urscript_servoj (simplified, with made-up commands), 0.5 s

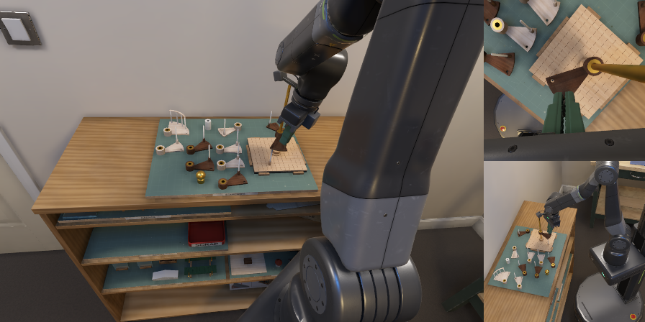R joints 37 23 104 12 45 130, 365 -269 981, 20 2 -98, 10 -100 0, 3. Torso joints 474. Base. Camera 75 242 1409, 48 -57 -67, -72 -69 7
servoj([0.6436, 0.4045, 1.8182, 0.2036, 0.7767, 2.2632])
rq_move(249)
set_torso([0.474])
set_base([0.000, 0.000, 0.0000])

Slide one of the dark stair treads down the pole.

servoj([0.6419, 0.4735, 1.8481, 0.2266, 0.6795, 2.2332])
rq_move(255)
